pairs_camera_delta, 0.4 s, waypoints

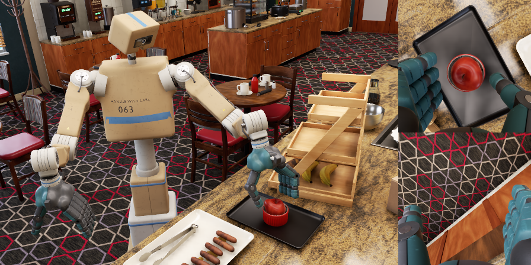R -476 328 1303, 6 91 42, 100 -9 4, 156, tips 0 -96 181, 43 93 184, 14 93 184, -14 93 184, -43 93 184. L 259 218 1299, 26 96 13, -92 29 -26, 93, tips 0 60 180, 43 -58 183, 14 -58 183, -14 -58 183, -43 -58 183. Camera 1915, -6 -91 -41

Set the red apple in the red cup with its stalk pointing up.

R: position x=+0 y=+0 z=+0 | L: position x=-5 y=-66 z=-29 rotation rx=+0.1 ry=+0.0 rz=+0.0 grip=+4 thumb thumb_x=+0 thumb_y=+3 thumb_z=+0 index index_x=+0 index_y=-1 index_z=+0 middle middle_x=+0 middle_y=-1 middle_z=+0 ring ring_x=+0 ring_y=-1 ring_z=+0 little little_x=+0 little_y=-1 little_z=+0
